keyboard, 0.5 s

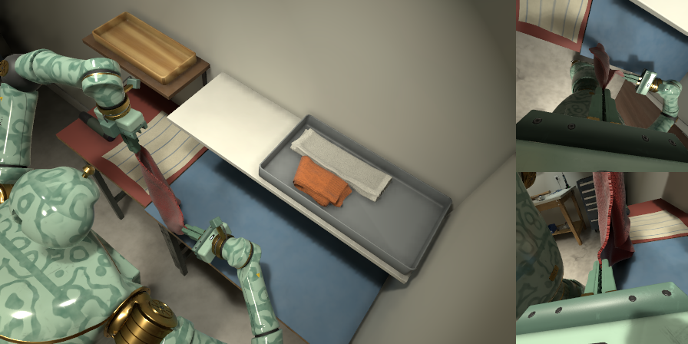R -152 1027 447, -79 37 48, 52 1 85, 3. L -270 777 559, 12 99 -11, 85 -16 -51, 3. Base. Camera 1960, 4 84 54, 100 -5 0

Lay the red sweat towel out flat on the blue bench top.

R> d39 r39 s34 k12 e5 l17 x2 L> a27 f45 w9 k14 q28 l3 x3
